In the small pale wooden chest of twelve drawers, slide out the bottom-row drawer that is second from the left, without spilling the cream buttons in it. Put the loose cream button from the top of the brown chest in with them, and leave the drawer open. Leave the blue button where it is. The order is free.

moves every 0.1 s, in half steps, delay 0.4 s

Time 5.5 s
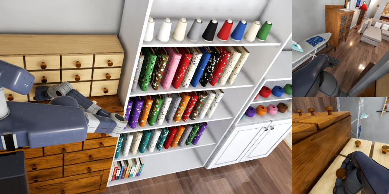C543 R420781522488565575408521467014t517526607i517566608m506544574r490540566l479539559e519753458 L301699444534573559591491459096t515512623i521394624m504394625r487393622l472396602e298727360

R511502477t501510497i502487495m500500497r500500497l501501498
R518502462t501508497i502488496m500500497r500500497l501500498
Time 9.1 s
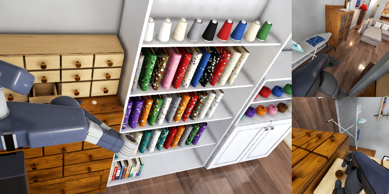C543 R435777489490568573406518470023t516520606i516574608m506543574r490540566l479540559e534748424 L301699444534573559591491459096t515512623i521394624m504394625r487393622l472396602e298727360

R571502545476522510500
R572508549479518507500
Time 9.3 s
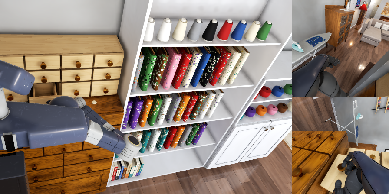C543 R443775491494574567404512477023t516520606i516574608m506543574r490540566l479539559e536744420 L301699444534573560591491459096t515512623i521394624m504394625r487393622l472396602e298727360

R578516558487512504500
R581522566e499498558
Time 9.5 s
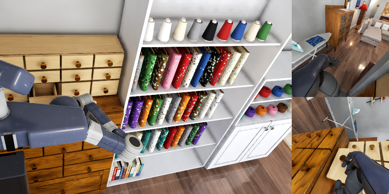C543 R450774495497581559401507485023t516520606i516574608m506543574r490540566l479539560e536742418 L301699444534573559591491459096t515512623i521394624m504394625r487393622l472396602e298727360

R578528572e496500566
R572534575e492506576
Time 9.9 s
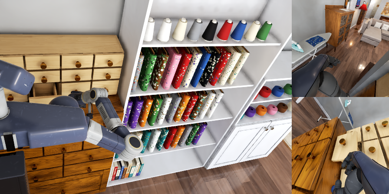C543 R466776506498588547400500498023t516520606i516574608m506543574r490540566l479539560e536742419 L301699444534573559591491459096t515512623i521394624m504394625r487393622l472396602e298727360

R534550568
R519548555
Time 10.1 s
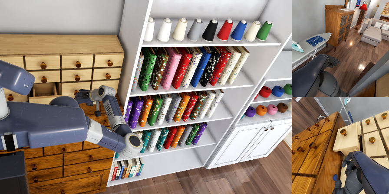C543 R475778514498588547400499498023t516520606i516574608m506543574r490540566l479539560e536742422 L301699444534573559591491459096t515512623i521394624m504394625r487393622l472396602e298727360

R506538540
R500526523
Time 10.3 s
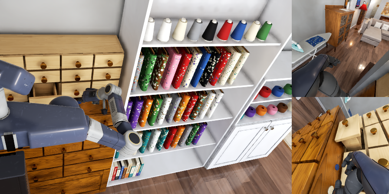C543 R482783523498589546400499498023t516520606i516574608m506543574r490540566l479539560e536744427 L301699444534573559591491459096t515512623i521394624m504394625r487393622l472396602e298727360

R500514508501500499500
hold
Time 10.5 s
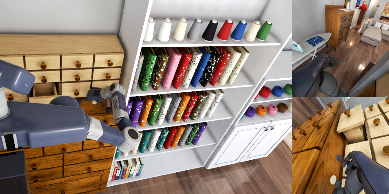C543 R485787530498589546400499498023t516520606i516574608m506543574r490540566l479539560e534745433 L301699444534573559591491459096t515512623i521394624m504394625r487393622l472396602e298727360

hold
hold
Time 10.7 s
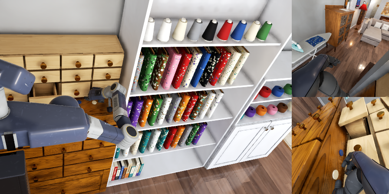C543 R487793536498589546400499498023t516520606i516574608m506543574r490540566l479539560e532747438 L301699444534573559591491459096t515512623i521394624m504394625r487393622l472396602e298727360

R499514496
R499526496500502500500
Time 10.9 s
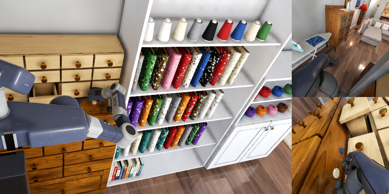C543 R486794538498588547400500497023t516520606i516574608m506543574r490540566l479539560e531747439 L301699444534573559591491459096t515512623i521394624m504394625r487393622l472396602e298727360

R499520496
hold
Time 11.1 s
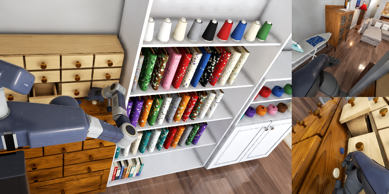C543 R487794538499588547400500497023t516520606i516574608m506543574r490540566l479539560e531747439 L301699444534573559591491459096t515512623i521394624m504394625r487393622l472396602e298727360

hold
Ri500500501
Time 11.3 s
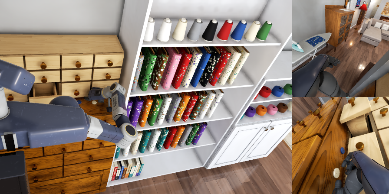C543 R486795538499588547400500498023t516520606i516574608m506543574r490540566l479539560e531748439 L301699444534573559591491459096t515512623i521394624m504394625r487393622l472396602e298727360

Rt501504500i501496501
Rt501505500
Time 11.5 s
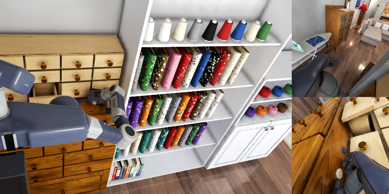C543 R486797538499588547400500498023t516520606i516574607m506543574r490540566l479539560e531749439 L301699444534573559591491459096t515512623i521394624m504394625r487393622l472396602e298727360

Ri501495500
Rt500503500i500495500
Ri500495500
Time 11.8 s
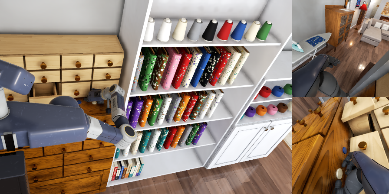C543 R486797538499588547400500499023t516520606i517573607m506543574r490540566l479539560e531749439 L301699444534573559591491459096t515512623i521394624m504394625r487393622l472396602e298727360

Ri500496500
Rt500502500i500496501
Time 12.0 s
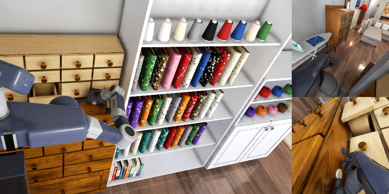C543 R486797538499588547400499498018t517524606i517571608m506543574r490540566l479539560e531749439 L301699444534573559591491459096t515512623i521394624m504394625r487393622l472396602e298727360

Rt501503500i501496501
Rt501503500i501496501
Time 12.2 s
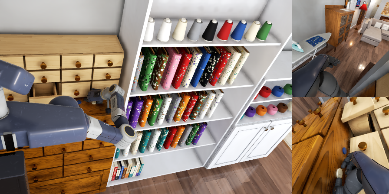C543 R486797538499588547400500498015t517526606i517569607m506543574r490540566l479539560e531749439 L301699444534573559591491459096t515512623i521394624m504394625r487393622l472396602e298727360

Rt500500499i500499500
Rt500502499i500497499m500500498r500500498l500501498
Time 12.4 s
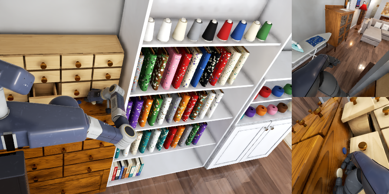C543 R486797538499588547400500498014t517526606i517567607m506543574r490540566l479539560e531749439 L301699444534573559591491459096t515512623i521394624m504394625r487393622l472396602e298727360

Ri500497498m500500497r500500497l501500497
Rt500503499i500496499m500500497l501500497
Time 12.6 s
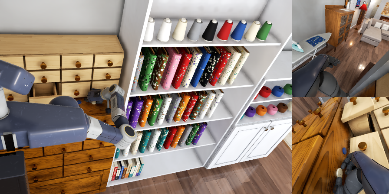C543 R486797538499588547400499498012t517528606i517566608m506543574r490540566l479539560e531749439 L301699444534573559591491459096t515512623i521394624m504394625r487393622l472396602e298727360

R504498496t501504499i501495499m500500497r500500497l500500497
R504488496m500500497r500500497l500500497
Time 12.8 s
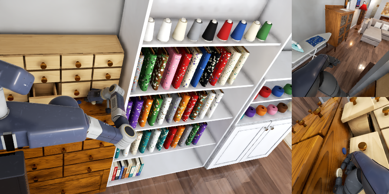C543 R486797538499588547400500498012t517527606i517566608m506543574r490540566l479539560e531749439 L301699444534573559591491459096t515512623i521394624m504394625r487393622l472396602e298727360

R506474491t500505498i501494498m500500497r500500497e502478530
R507462482t500503499i501496499m500500497r500500497l501501498
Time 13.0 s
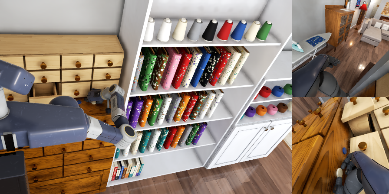C543 R486797538499588547400500498012t517528606i517566607m506544572r490540564l479539558e531749439 L301699444534573559591491459096t515512623i521394624m504394625r487393622l472396602e298727360

R511450469m500500497r500501498l500501499
R513446465t500502499i500497499l500501499
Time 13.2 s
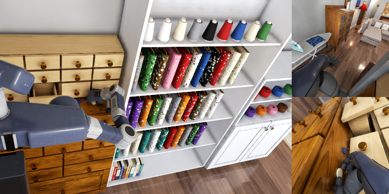C543 R486797538499588547400500498012t517528606i517566608m506544570r490540562l479539556e531749439 L301699444534573559591491459096t515512623i521394624m504394625r487393622l472396602e298727360

R510466473r499502500
R503490489500500500500
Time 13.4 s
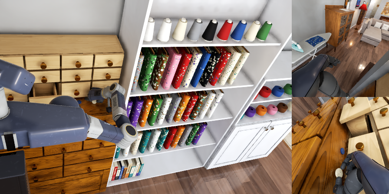C543 R487793537499588547400500498012t517528606i518565608m506544568r491540560l479539555e532747439 L301699444534573559591491459096t515512623i521394624m504394625r487393622l472396602e298727360

Rm500501501
R501502499
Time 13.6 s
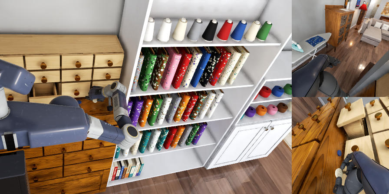C543 R488787534499588547400500498012t517528607i518565608m506544566r491540559l479540554e533745436 L301699444534573559591491459096t515512623i521394624m504394625r487393622l472396602e298727360

Rm500500501
hold
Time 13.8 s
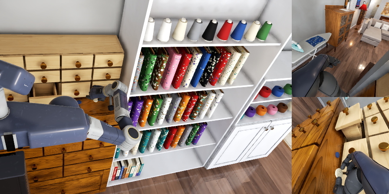C543 R488784532499588547400500499012t517528607i517565608m506544566r490541559l479540553e535744433 L301698444534573560591491459096t515512623i521394624m504394625r487393622l472396602e298727360

hold
R501498496
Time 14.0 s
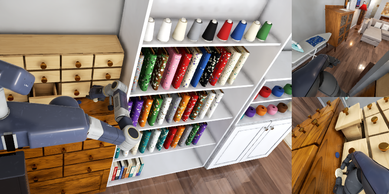C543 R488785532499588547400500498012t517528607i517565608m506544566r490542559l479540553e534744434 L301699444534573559591491459096t515512623i521394624m504394625r487393622l472396602e298727360

hold
hold
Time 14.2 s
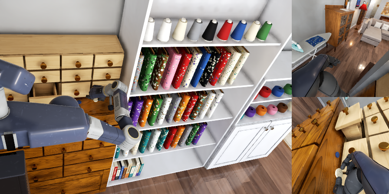C543 R488785532499588547400500498012t517528607i517565608m506544567r490542559l479540553e535744434 L301699444534573559591491459096t515512623i521394624m504394625r487393622l472396602e298727360

R501502496
hold
